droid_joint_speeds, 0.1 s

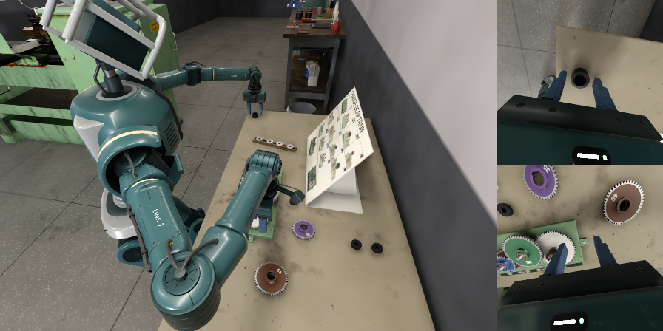R joints 108 86 -108 133 -89 89 79, 310 -330 111, 0 0 -100, -52 -85 0, 50. L joints 79 42 -85 53 -96 83 -118, 587 383 25, 0 0 -100, 78 -63 0, 50. Torso joints 392. Base. Camera 127 -709 687, 26 70 -66, 93 -38 -3

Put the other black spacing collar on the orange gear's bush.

[0.00, 0.00, 0.00, 0.00, 0.00, 0.00, 0.00, 0.54, 0.00, 0.01, 0.00, 0.02, 0.00, 0.00, 0.01, 0.91, 0.000, 0.000, 0.000, 0.00]
